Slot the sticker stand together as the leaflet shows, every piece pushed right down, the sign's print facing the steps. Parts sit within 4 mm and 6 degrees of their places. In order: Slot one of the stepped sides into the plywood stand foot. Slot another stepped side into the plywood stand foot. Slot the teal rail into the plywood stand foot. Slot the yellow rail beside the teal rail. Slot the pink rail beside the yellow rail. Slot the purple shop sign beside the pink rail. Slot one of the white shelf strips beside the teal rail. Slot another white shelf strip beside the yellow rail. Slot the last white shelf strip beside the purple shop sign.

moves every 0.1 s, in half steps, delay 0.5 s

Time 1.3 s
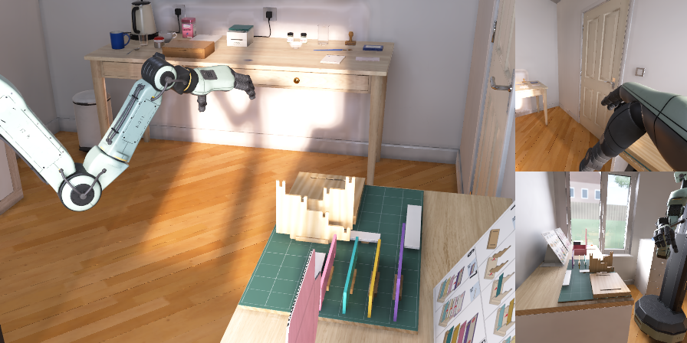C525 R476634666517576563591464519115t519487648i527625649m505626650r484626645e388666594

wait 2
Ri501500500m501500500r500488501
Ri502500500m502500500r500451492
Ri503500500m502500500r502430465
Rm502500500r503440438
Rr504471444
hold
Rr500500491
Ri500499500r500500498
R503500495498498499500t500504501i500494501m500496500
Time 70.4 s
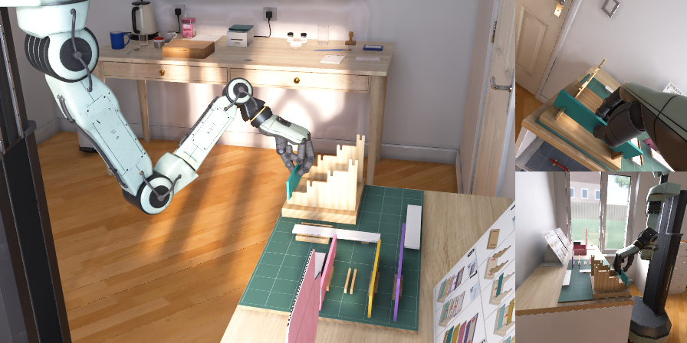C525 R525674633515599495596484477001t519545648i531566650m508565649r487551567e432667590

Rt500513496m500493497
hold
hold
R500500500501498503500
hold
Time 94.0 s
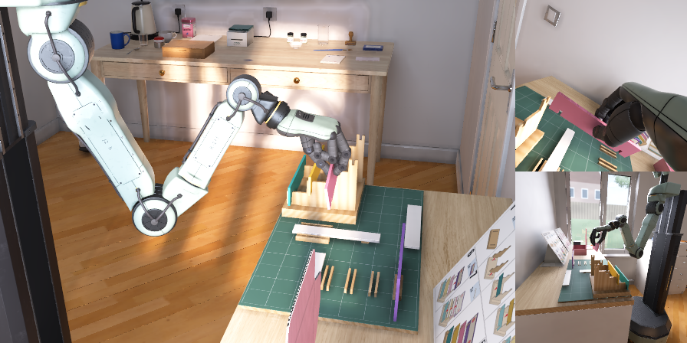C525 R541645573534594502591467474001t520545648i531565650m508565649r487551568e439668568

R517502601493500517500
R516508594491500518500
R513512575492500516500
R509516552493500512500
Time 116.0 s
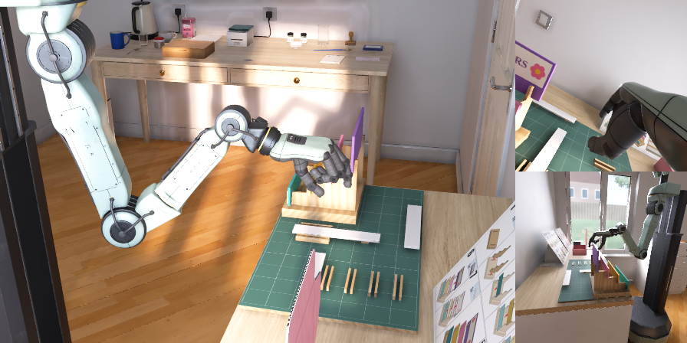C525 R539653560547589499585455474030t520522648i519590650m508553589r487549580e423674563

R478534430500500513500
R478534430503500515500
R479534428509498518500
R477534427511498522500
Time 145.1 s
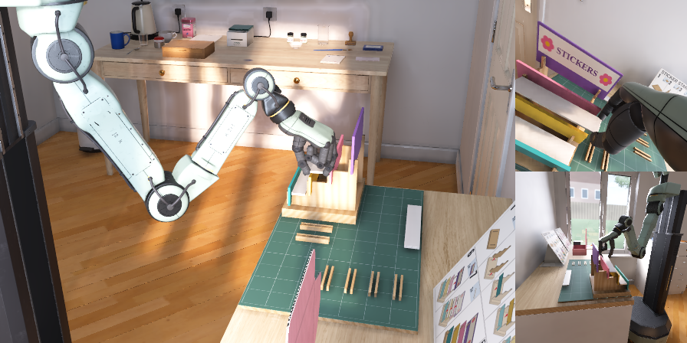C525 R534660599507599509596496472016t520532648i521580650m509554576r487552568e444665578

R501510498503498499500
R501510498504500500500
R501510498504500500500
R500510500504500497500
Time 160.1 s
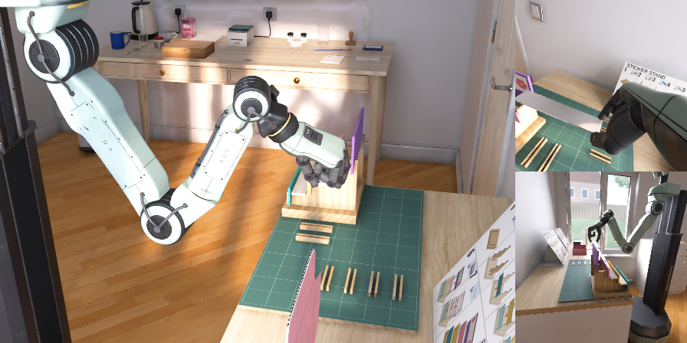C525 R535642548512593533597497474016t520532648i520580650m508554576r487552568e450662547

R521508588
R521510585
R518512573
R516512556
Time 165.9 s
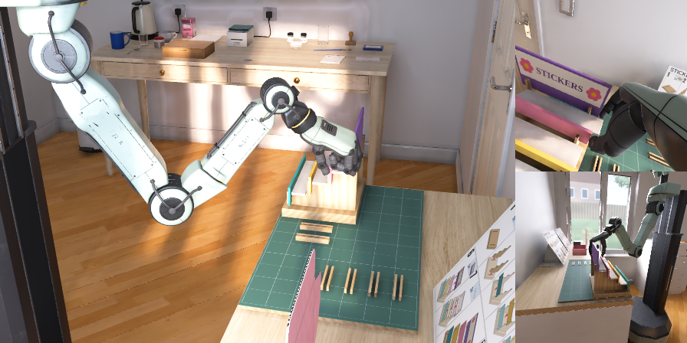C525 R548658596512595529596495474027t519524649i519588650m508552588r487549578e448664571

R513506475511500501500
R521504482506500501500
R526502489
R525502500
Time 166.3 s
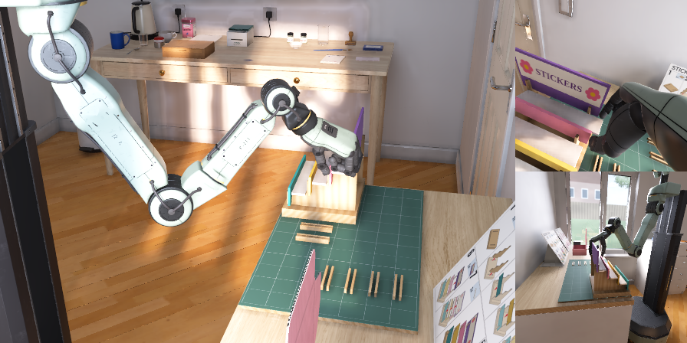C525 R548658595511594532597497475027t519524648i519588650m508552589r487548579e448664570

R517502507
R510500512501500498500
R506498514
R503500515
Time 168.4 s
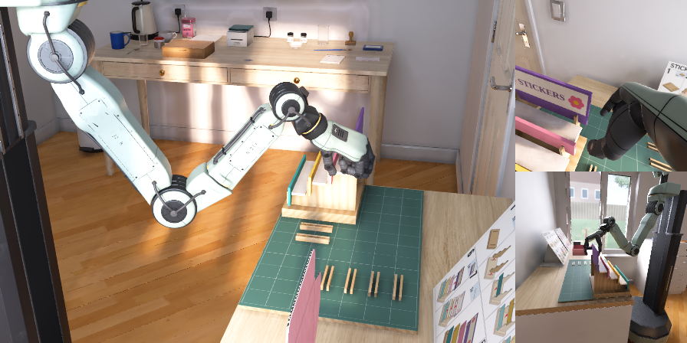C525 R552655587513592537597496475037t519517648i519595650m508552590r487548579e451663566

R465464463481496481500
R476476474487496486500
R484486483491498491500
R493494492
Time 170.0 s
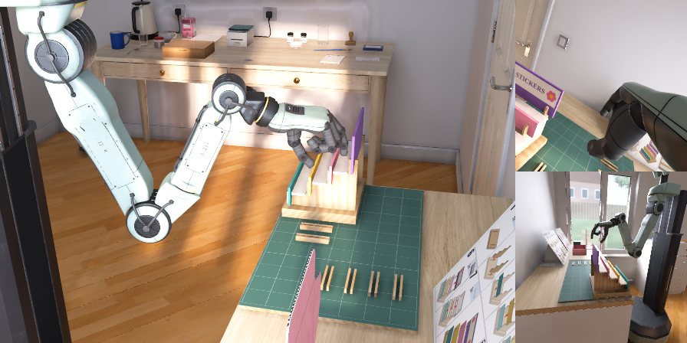C525 R536636567541590514591461487037t519517648i519595650m508552590r487548579e438669560

done
